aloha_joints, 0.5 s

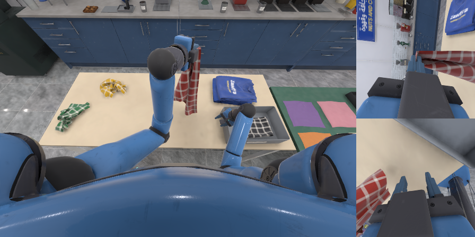R joints 20 0 117 20 -109 39, 449 -276 165, 23 26 -94, -74 -57 -34, 50. L joints -31 36 134 -3 -98 -86, 550 -60 590, 83 -46 -31, -29 10 -95, 3. Torso joints 760. Base. Head 0 62. Camera 95 0 867, 47 0 -88, 0 -100 0
[-0.548, 0.628, 2.344, -0.044, -1.713, -1.508, 0.03, 0.355, 0.007, 2.043, 0.345, -1.899, 0.684, 0.53, 0.760, 0.000, 0.000, 0.000, 0.002, 1.083]

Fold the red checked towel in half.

[-0.549, 0.628, 2.345, -0.044, -1.713, -1.508, 0.05, 0.429, 0.054, 1.934, 0.607, -1.891, 0.873, 0.53, 0.760, 0.000, 0.000, 0.000, 0.002, 1.083]
